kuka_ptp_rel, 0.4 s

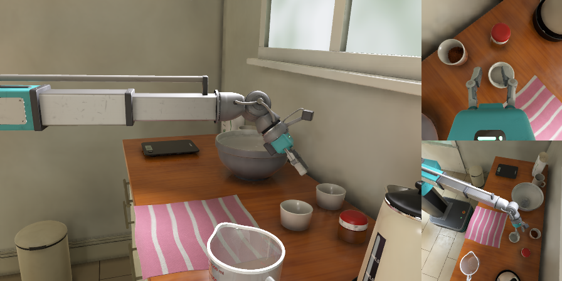R joints 10 183 183 -27 -55 -145, 981 -240 142, 50 -47 -73, -61 -78 8, 35. Torso joints 695. Camera 522 -933 446, 29 92 -28, 96 -29 2

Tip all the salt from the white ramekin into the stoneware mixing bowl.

END
